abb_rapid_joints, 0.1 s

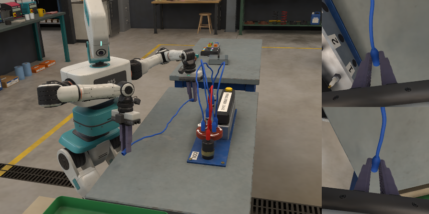R joints 114 36 -105 113 -81 90 -19, 421 -173 95, 10 -17 -98, 99 5 9, 17. L joints 91 103 -76 126 -86 99 -54, 294 461 95, 8 5 -100, -97 -23 -9, 18. Torso joints 256. Base. Camera 1429 -1024 826, -63 67 -38, 74 67 -4
T_ROB_R: MoveAbsJ [114.2,36.4,-105.1,113.3,-80.7,90.1,-18.7], vmax, fine, tool0;
T_ROB_R: g_MoveTo 17.4;
T_ROB_L: MoveAbsJ [91.3,103.2,-75.8,126.1,-85.7,99.4,-53.6], vmax, fine, tool0;
T_ROB_L: g_MoveTo 17.5;
Set_torso [255.7];
Set_base [0.0,0.0,0.0];

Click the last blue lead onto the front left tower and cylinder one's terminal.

T_ROB_R: MoveAbsJ [114.4,41.1,-100.5,114.4,-78.5,85.6,-20.4], vmax, fine, tool0;
T_ROB_R: g_MoveTo 0.3;
T_ROB_L: MoveAbsJ [93.6,108.2,-73.8,120.4,-77.7,98.7,-60.0], vmax, fine, tool0;
T_ROB_L: g_MoveTo 0.4;
Set_base [0.1,0.0,0.0];
